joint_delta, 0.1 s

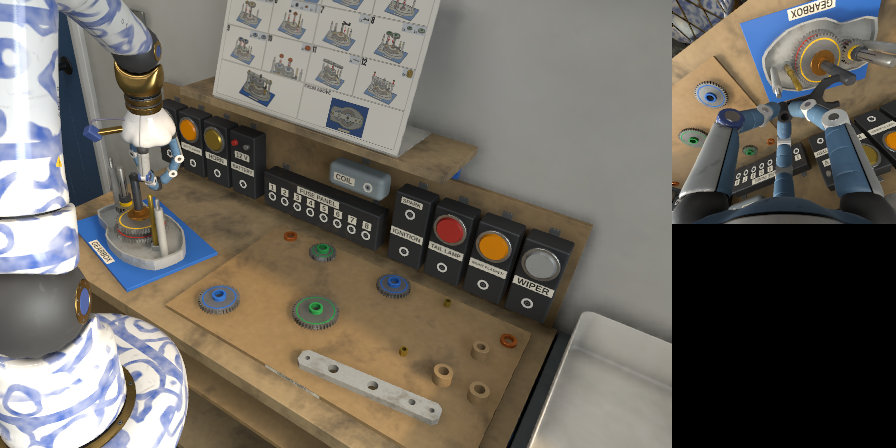R joints -40 18 -7 108 6 47 -2, 434 261 200, 9 10 -99, 85 51 13, 12, tips 0 -13 146, 12 7 146, -12 7 146. Torso joints 580. Base. Camera -122 -467 685, 72 43 -55, 54 -84 7

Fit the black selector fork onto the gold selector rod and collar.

R497521508476511507505488t500514493i481488488m517490490 B500500500
